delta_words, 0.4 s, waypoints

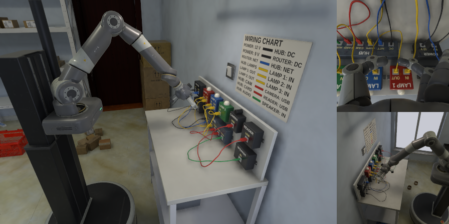R 167 514 1117, 59 79 18, -24 -4 97, 23, tips 0 -24 158, 30 125 157, 0 22 160, -30 118 162. Camera 671, 0 45 89, 100 1 0

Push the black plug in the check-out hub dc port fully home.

R right 12 up 49 away 8 cw 1 close 1t500500499i500500500m500500500r500506495
